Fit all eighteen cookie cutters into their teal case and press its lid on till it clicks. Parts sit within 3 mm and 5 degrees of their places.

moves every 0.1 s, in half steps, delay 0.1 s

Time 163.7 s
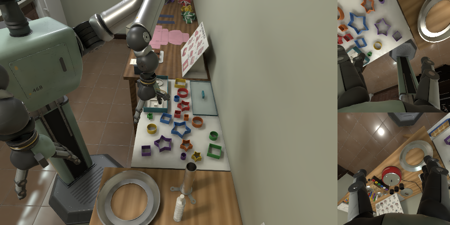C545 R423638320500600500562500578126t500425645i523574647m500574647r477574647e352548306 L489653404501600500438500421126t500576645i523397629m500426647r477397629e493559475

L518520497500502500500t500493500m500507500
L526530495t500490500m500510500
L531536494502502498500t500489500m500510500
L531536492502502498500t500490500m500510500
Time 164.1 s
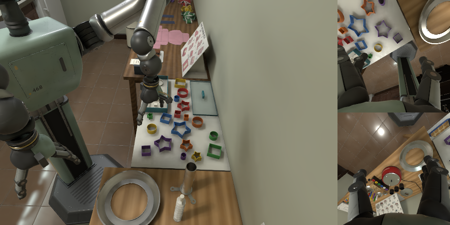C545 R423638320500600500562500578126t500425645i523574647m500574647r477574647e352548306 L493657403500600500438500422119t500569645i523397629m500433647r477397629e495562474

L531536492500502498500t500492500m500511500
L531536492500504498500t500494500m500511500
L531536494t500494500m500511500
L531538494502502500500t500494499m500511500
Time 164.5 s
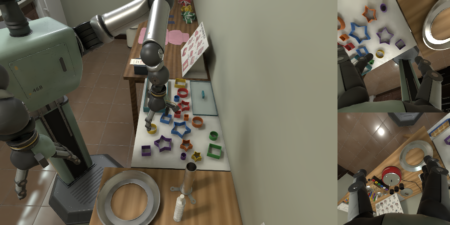C545 R423638320500600500562500578126t500425645i523574647m500574647r477574647e352548306 L500666401502600501436502423096t500559646i523397629m500446647r477397629e497566470

L531538492502502498500t500493499m500511500e517536481
L531538490500502498500t500492499m500511500
L531538492500502498500t500492500m500512500
L533536494500504498500t500491500m500511500
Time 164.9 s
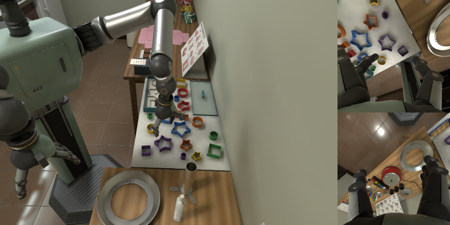C545 R423638320500600500562500578126t500425645i523574647m500574647r477574647e352548306 L508675400502600502435503424076t500552645i523397629m500459647r477397629e500572466

L533536494t500491500m500505500e510530480
L531536492500502498500t500491500m500504500e513540481
L531536492502502498500t500491500e512540477
L531538492502502498500t500490500e507530474
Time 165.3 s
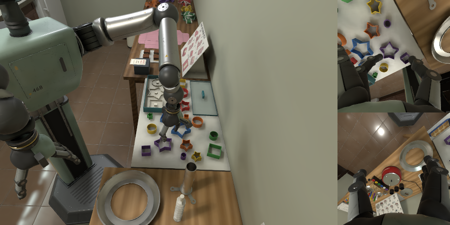C545 R423638320500600500562500578126t500425645i523574647m500574647r477574647e352548306 L515683398503600503433504426058t500543645i523397629m500467647r477397629e503579462

L531536492500504498500t500497500m500507499
L531536492t500489498i500503502m500519495r500503502e506532478
L531536492500502498500t500498500i500500499m500499500r500500499e508542476
L533538494502502498500t500497499i500499499m500498500r500499499e505538475
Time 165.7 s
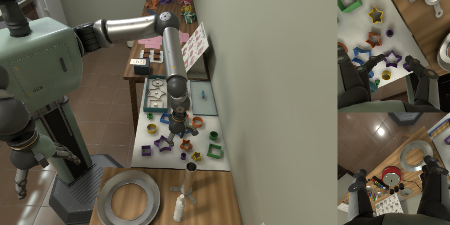C545 R423638320500600500562500578126t500425645i523574647m500574647r477574647e352548306 L523692396504600504432505427043t500536645i523398630m500475646r477398630e504585457

L531536494t500500501m500489502
L527536493500502498500
L523540494500504498500
L518550497
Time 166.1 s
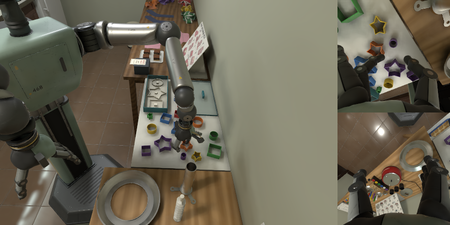C545 R424638320500600500562500578126t500425645i523574647m500574647r477574647e352548306 L530701394504600505431506428045t500533645i523397629m500471646r477397629e505592452

L510556498500502498500
L504538499
hold
hold
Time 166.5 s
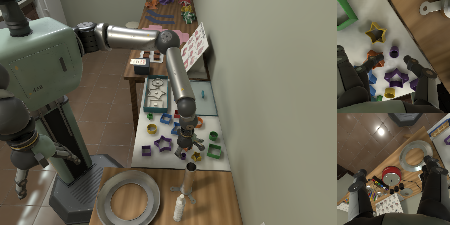C545 R424638320500600500562500578126t500425645i523574647m500574647r477574647e352548306 L533711394505600505429507430046t500533645i523397629m500469646r477397629e505599448

hold
hold
hold
L498498500
L496496501
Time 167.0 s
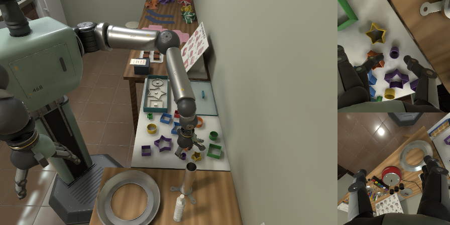C545 R423638320500600500562500578126t500425645i523574647m500574647r477574647e352548306 L533711394505600505429507430046t500533645i523397629m500469646r477397629e505599448

hold
hold
L498498502
L498498502502500500500t500497499m500502500
L495498505t500498500m500501500
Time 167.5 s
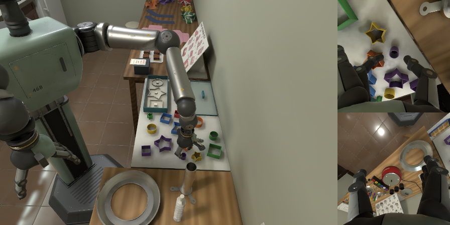C545 R423638320500600500562500578126t500425645i523574647m500574647r477574647e352548306 L533711394505600505429507430046t500533645i523397629m500469647r477397629e505598449

L491500508504502497500t500493498i500502502m500510498r500502502
L493512507t500499500i500501500m500501500r500501500
L496524503t500497500m500503500
L498530500t500500501m500498501
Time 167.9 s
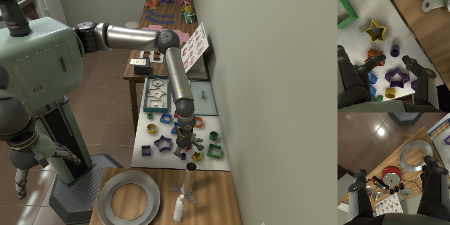C545 R423638320500600500562500578126t500425645i523574647m500574647r477574647e352548306 L532712395507600507429509430037t500529644i523398629m500474646r477398629e505599448

L498530500i500496496r500496496
L498518500i500496496r500496496
L498506502i500496496r500496496
Li500496496r500496496
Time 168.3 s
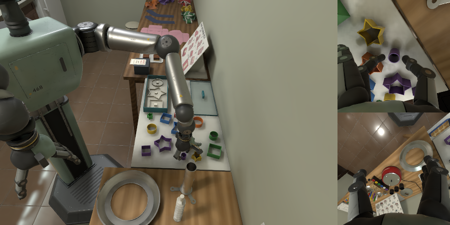C545 R424638320500600500562500578126t500425645i523574647m500574647r477574647e352548306 L532718395506600507429509430038t500529645i523401632m500473647r477401632e505603446

Li500496496r500496496
Lt500497500i500496496m500502500r500496496
L498498500t500494500m500505500
hold
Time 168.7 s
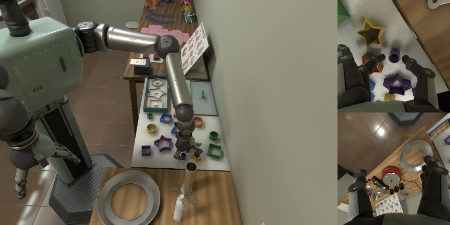C545 R423638320500600500562500578126t500425645i523574647m500574647r477574647e352548306 L532718395507600507429509430037t500528645i523402633m500473647r477402633e505603446

Lt500494500m500505500
Lt500494500m500505500
Lt500494500m500505500
Lt500498499m500502499
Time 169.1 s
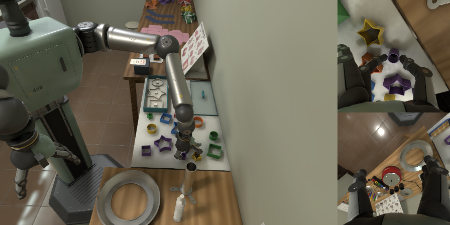C545 R423638320500600500562500578126t500425645i523574647m500574647r477574647e352548306 L532718395507600507429509430026t500522645i523402633m500478647r477402633e505603446

Lt500497498i500497498m500505498r500497498
L498494500i500499499r500499499
L498468500t500496499m500506499
L498442502500498500500i500501501r500501501
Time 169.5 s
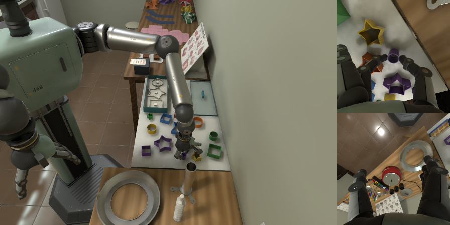C545 R424638320500600500562500578126t500425645i523574647m500574647r477574647e352548306 L532717395507600507429510430025t500521645i523401632m500479646r477401632e505602446

L498426511500492500500i500504503r500504503
L497428525500484500500
L498454555500476500500i500502502r500502502
L497484584500472500500i500502502r500502502
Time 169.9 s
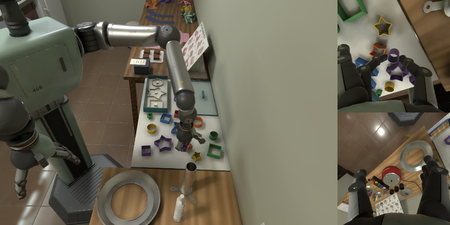C545 R423638320500600500562500578126t500425645i523574647m500574647r477574647e352548306 L532703398507600507435509425025t500521645i523405635m500479647r477405635e505594452

L496498598500470500500
L492500599500470500500i500500499r500500499
L490500600500468500500
L490498598500468500500e488502586
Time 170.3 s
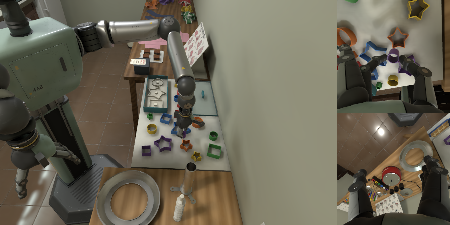C545 R424638320500600500562500578126t500425645i523574647m500574647r477574647e352548306 L531702419505600508454509412025t500521645i523406636m500479647r477406636e506594471

L488498596500470500500e483502583
L486498596500470500500e479508581
L484498597500470500500
L481500595500470500500e466526590
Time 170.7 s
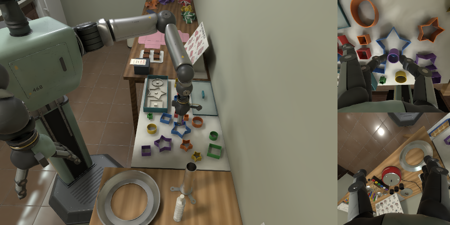C545 R424638320500600500562500578126t500425645i523574647m500574647r477574647e352548306 L528702441503600508476509403025t500521645i523408638m500479647r477408638e502595492

L481498595500470500500
L480498597500470500500
L477498594500470500500
L475498592500470500500
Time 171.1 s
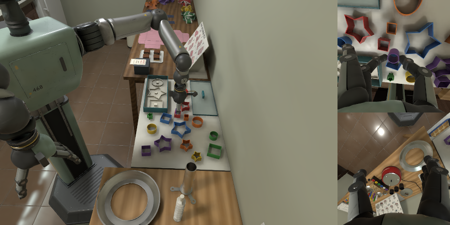C545 R424638320500600500562500578126t500425645i523574647m500574647r477574647e352548306 L524702463501600508499508400025t500521645i523408638m500479647r477408638e492600512

L475498592500470500500
L471498595502468500500
L469500595502470500500
Re504500501 L467500596500470500500e429516556
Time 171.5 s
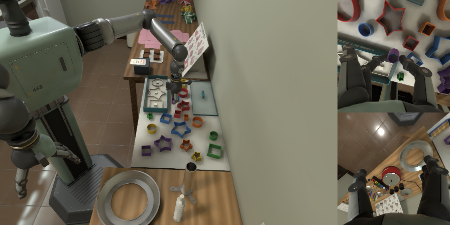C545 R424638320500600500562500578126t500425645i523574647m500574647r477574647e352548306 L519702483500600508523508403025t500521645i523408638m500479647r477408638e478607529

L465500596500470500500e432500549
Re504500501 L463498596500470500500e431484544
L465498594500468500500e432474539
Re502500500 L463498595500468500500e437462530
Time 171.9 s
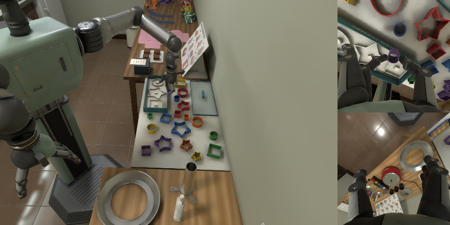C545 R424638320500600500562500578126t500425645i523574647m500574647r477574647e352548306 L511702505498600508544508411025t500521645i523408638m500479647r477408638e462608541

L459498593500470500500e438456526
L456498592500470500500e444450519
L457498594500470500500e442458517
L457498594500470498500
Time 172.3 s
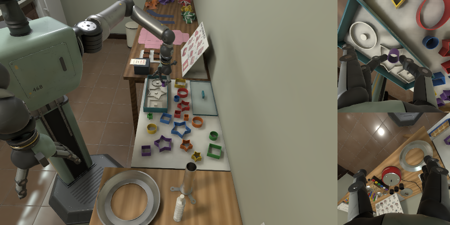C545 R424638320500600500562500578126t500425645i523574647m500574647r477574647e352548306 L503702526496600507564508424025t500521645i523408638m500479647r477408638e448598547

L457500585500470498500
L463502572500470500500
L473512550500470500500
L484520532502470500500e487514505
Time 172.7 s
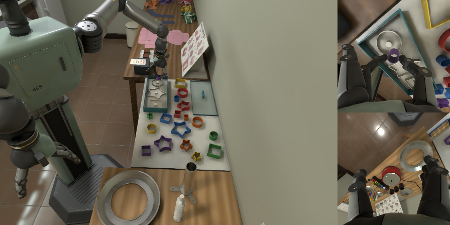C545 R423638320500600500562500578126t500425645i523574647m500574647r477574647e352548306 L494703544495600506580507440025t500521645i523408638m500479647r477408638e436594549

L490516514502482500500e493516503
Le500504500
L496498499500500500500
hold
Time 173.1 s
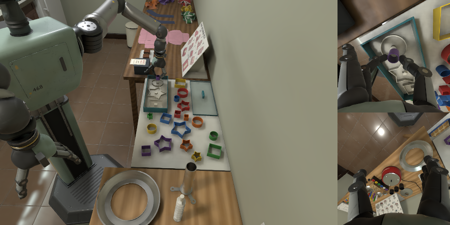C545 R424638320500600500562500578126t500425645i523574647m500574647r477574647e352548306 L493706546495600506586507449025t500521645i523408638m500479647r477408638e435595550

hold
L496500503500500502500
L495504505503500506500
L494512503
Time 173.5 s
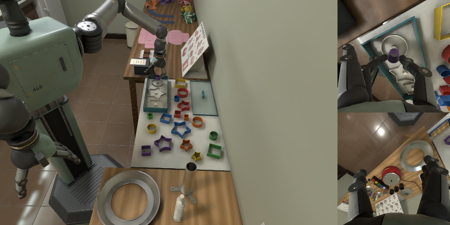C545 R424638320500600500562500578126t500425645i523574647m500574647r477574647e352548306 L493706547494600506586508450025t500521645i523408638m500479647r477408638e435595550

L496518501
L498524498
L498526498
L498524500
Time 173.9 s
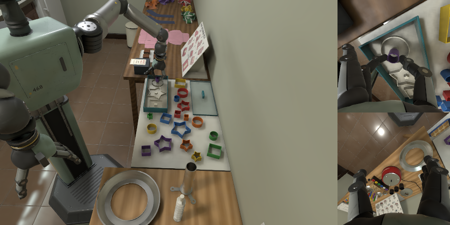C545 R424638320500600500562500578126t500425645i523574647m500574647r477574647e352548306 L492711547492599507586510449025t500521645i523408638m500479647r477408638e438596549

L498518500
hold
hold
L498498498
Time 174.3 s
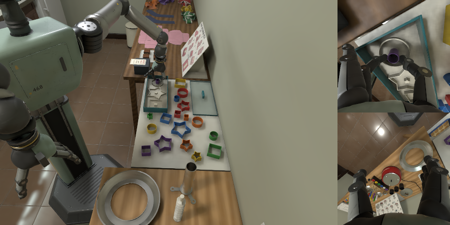C545 R424638320500600500562500578126t500425645i523574647m500574647r477574647e352548306 L492714547492599507586510449025t500521645i523408638m500479647r477408638e440597549

hold
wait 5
L498502498t500498500i500497498m500503499r500497498
L498504498t500500501i500499500m500501500r500499500
L498502500t500501500m500499500
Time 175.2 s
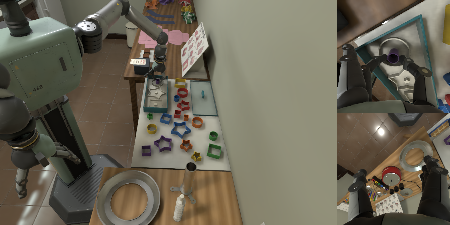C545 R424638320500600500562500578126t500425645i523574647m500574647r477574647e352548306 L492715547492599507586510449025t500521645i523408638m500479647r477408638e440597549

Lm500499500
Lt500501499i500501501m500499500r500501501
Lt500502500i500500501m500498500r500500501
Lt500505500i500499500m500495500r500499500
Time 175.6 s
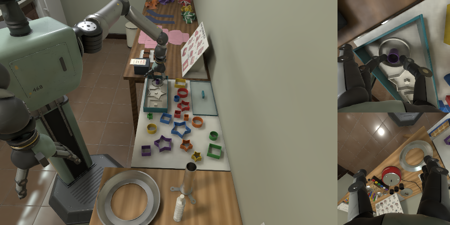C545 R424638320500600500562500578126t500425645i523574647m500574647r477574647e352548306 L492715547492599507586510450028t500522645i523408638m500477647r477408638e440598549

L496490501t500507500i500495496m500495500r500495496
L496468501i500494495r500494495
L495450497498500502500i500492493r500492493e482490503
L497458482496498503500i500493494r500493494e490498502
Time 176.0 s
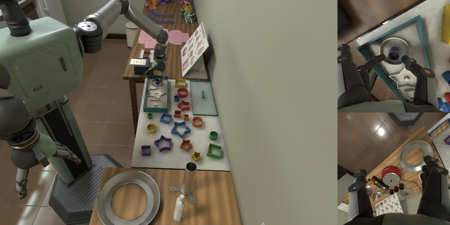C545 R424638320500600500562500578126t500425645i523574647m500574647r477574647e352548306 L492711547492599507586510449038t500528645i523404635m500472647r477404635e439596549

L495476462496496503500
L492490436496494503500
L490496412494494503500
L490496402494494503500e520516496
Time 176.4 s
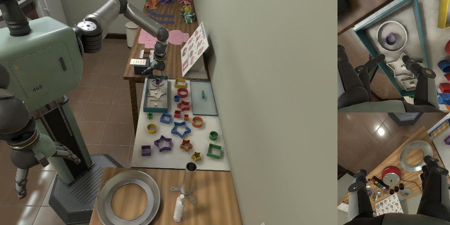C545 R424638320500600500562500578126t500425645i523574647m500574647r477574647e352548306 L491706536490599503587510452040t500529645i523398630m500472647r477398630e438596549

L490496402494494503500
L487498401494494503500
L488498403494494503500
L487498401494494503500e537520491
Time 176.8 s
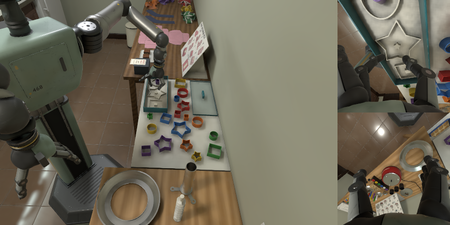C545 R424638320500600500562500578126t500425645i523574647m500574647r477574647e352548306 L489706514488599499589510456040t500530645i523398630m500472647r477398630e443599548

L488498403494494503500
L488496403492496501500
L488496403492496501500
L487498401494494503500
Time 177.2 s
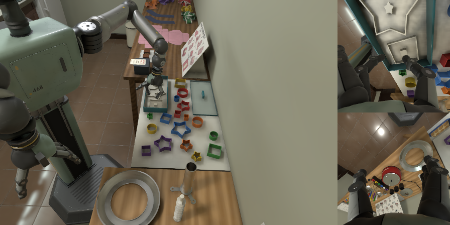C545 R424638320500600500562500578126t500425645i523574647m500574647r477574647e352548306 L487706492487599494591510459040t500530645i523398630m500472647r477398630e452602545

L490498404494494503500
L490498414494494503500
L491500429494494503500
L493510450494496501500
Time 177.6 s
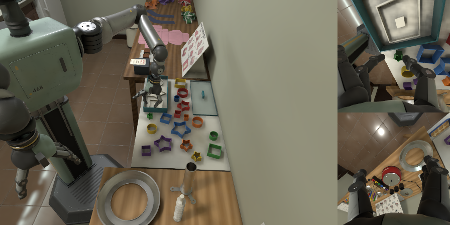C545 R424638320500600500562500578126t500425645i523574647m500574647r477574647e352548306 L486706472485598490592510463040t500530645i523398630m500472647r477398630e465605539

L494520469494496501500
L495516485496496501500
hold
hold
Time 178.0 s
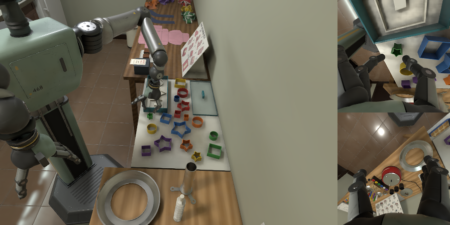C545 R424638320500600500562500578126t500425645i523574647m500574647r477574647e352548306 L485710466485598487593510465040t500530645i523398630m500472647r477398630e470606535

hold
L502498498500502498500t500496500m500504500
L505500495499502496500t500496499i500501501m500506498r500501501
L504512497t500498500i500499499m500502500r500499499
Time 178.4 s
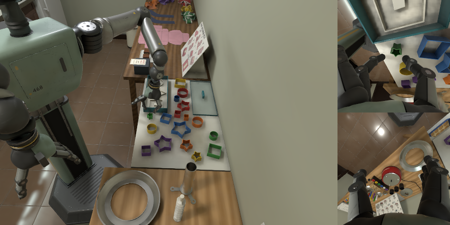C545 R424638320500600500562500578126t500425645i523574647m500574647r477574647e352548306 L486710466485598486593509465037t500528645i523398630m500474647r477398630e470606536

L500526498t500498499m500503499
L498536498t500499500i500499499m500500501r500499499
L498538500
L498522500
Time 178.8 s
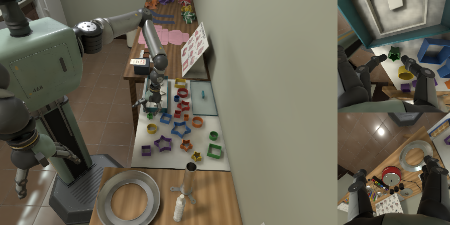C545 R424638320500600500562500578126t500425645i523574647m500574647r477574647e352548306 L486716465486598487593508464032t500526645i523397629m500476647r477397629e472607534

hold
Lm500500499
hold
Lt500498500m500503500
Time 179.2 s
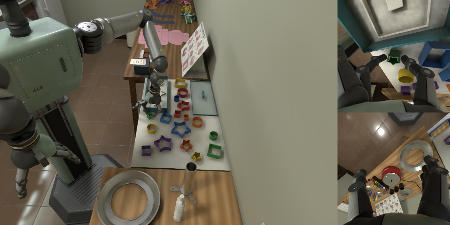C545 R424638320500600500562500578126t500425645i523574647m500574647r477574647e352548306 L486718465486598486593508464032t500526645i523397629m500476647r477397629e473607533

Lt500495500m500505500
hold
Lt500495500m500505500
Lt500495500m500505500
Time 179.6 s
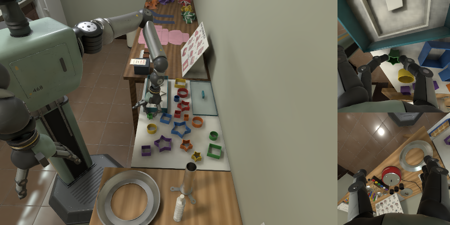C545 R424638320500600500562500578126t500425645i523574647m500574647r477574647e352548306 L486718465486598486593508464024t500522645i523397629m500480647r477397629e473607533

Lt500495500m500505500
Lt500495500m500505500
Lt500498499i500502502m500505498r500502502
L498494500i500505504r500505504
L498470500i500506505r500506505
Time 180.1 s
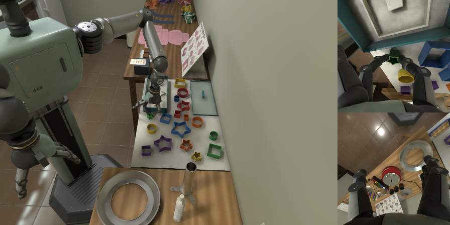C545 R424638320500600500562500578126t500425645i523574647m500574647r477574647e352548306 L486718465486598486593508464018t500519645i523398629m500483647r477398629e473607533

L498442500i500505504m500503499r500505504
L498428509500506498500i500505504r500505504
L500430520500514498500
L503456550500518500500e460498524
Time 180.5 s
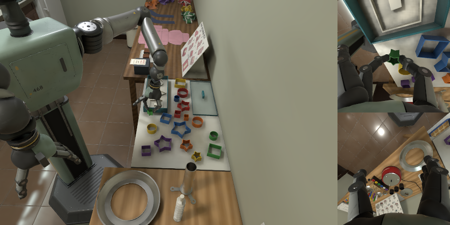C545 R424638320500600500562500578126t500425645i523574647m500574647r477574647e352548306 L486708466487598486593507463019t500520645i523404634m500484647r477404634e469605536

L509484578500522502500
L511498592500524500500
L510502596500524500500
L510502594500524500500e466472515
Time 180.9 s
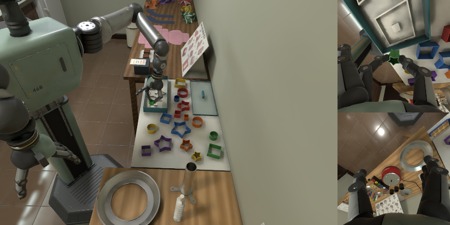C545 R424638320500600500562500578126t500425645i523574647m500574647r477574647e352548306 L488702481484598489585508449019t500520645i523406636m500484647r477406636e458604542

L509500592500524500500e475462509
L510498594502524498500
L511498590502524498500
L509500580502524500500
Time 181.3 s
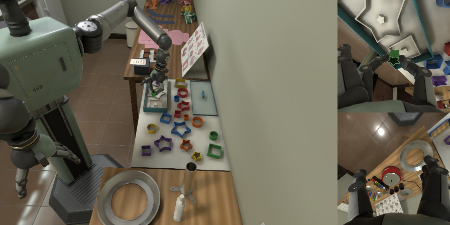C545 R424638320500600500562500578126t500425645i523574647m500574647r477574647e352548306 L491702505482598492573508432019t500520645i523406636m500484647r477406636e450596546

L507502568502524500500
L505508550500524498500
L502516530500522498500
L498512513502514500500
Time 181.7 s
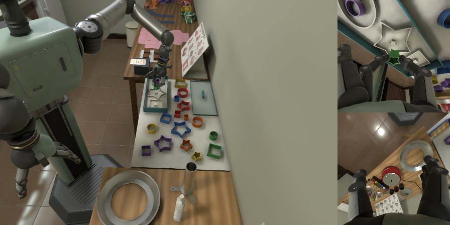C545 R424638320500600500562500578126t500425645i523574647m500574647r477574647e352548306 L493703517481598495562508422019t500520645i523406636m500484647r477406636e449594546

L496502503
hold
hold
L498502500500498500500
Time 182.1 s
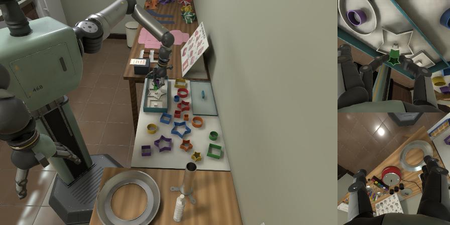C545 R424638320500600500562500578126t500425645i523574647m500574647r477574647e352548306 L493705519480598497556509418019t500520645i523406636m500484647r477406636e450594545

L500506502
L500512500502498500500
L498520498
L498526498
